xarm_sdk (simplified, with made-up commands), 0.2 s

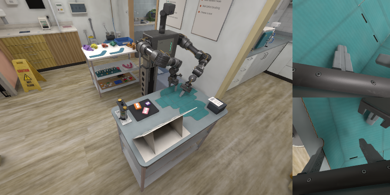R 419 -75 888, 12 6 -99, 99 -1 12, 81. L 515 -39 839, 1 -56 -83, -77 -53 35, 0. Base. Camera 1120 -905 1659, -61 43 -66, 54 84 4
right.set_servo_cartesian([419.3, -75.4, 888.1, 173.3, -3.3, 90.0])
right.set_gripper_position(623)
left.set_servo_cartesian([514.7, -38.8, 838.9, 157.0, -26.1, -44.8])
left.set_gripper_position(0)
base.move(0.0, 0.0, 0.0)

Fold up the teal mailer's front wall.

right.set_servo_cartesian([440.3, -79.8, 892.8, 173.2, -8.7, 90.5])
right.set_gripper_position(461)
left.set_servo_cartesian([512.8, -38.7, 834.4, 156.8, -25.4, -44.9])
left.set_gripper_position(1)
base.move(0.1, 0.0, 0.0)
